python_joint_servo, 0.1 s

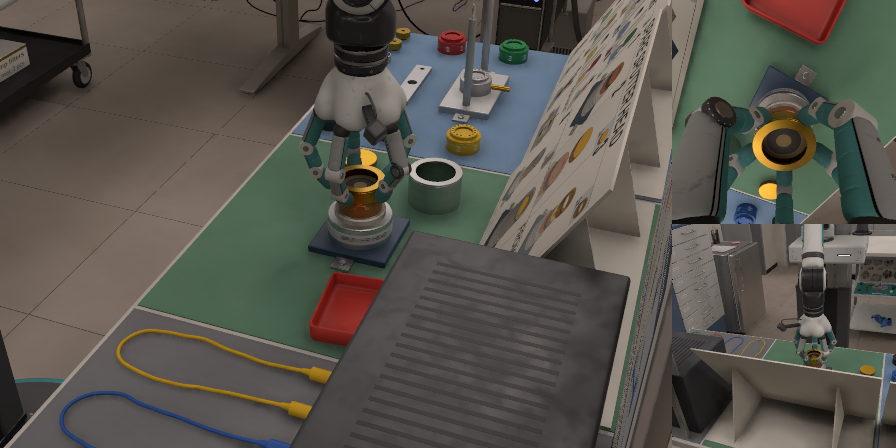R joints -10 49 94 0 37 -142, 621 100 85, 0 0 -100, -89 46 0, 56, tips 0 -36 146, 34 -12 146, 22 29 146, -21 29 146, -34 -11 146. Torso joints 817. Base. Camera 902 -790 664, -27 78 -57, 95 33 -1
arm.servo_j([-0.175, 0.849, 1.641, -0.004, 0.649, -2.486])
arm.gripper.move(0.056)
arm.move_thumb(0.000, -0.036, 0.146)
arm.move_index(0.034, -0.012, 0.146)
arm.move_middle(0.022, 0.029, 0.146)
arm.move_ring(-0.021, 0.029, 0.146)
arm.move_little(-0.034, -0.011, 0.146)
torso.move(0.817)
base.move(0.000, 0.000, 0.000)

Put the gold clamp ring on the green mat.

arm.servo_j([-0.175, 0.849, 1.641, -0.005, 0.650, -2.819])
arm.gripper.move(0.041)
arm.move_thumb(0.000, -0.022, 0.140)
arm.move_index(0.011, -0.004, 0.136)
arm.move_middle(0.010, 0.011, 0.137)
arm.move_ring(-0.007, 0.011, 0.137)
arm.move_little(-0.011, -0.004, 0.136)
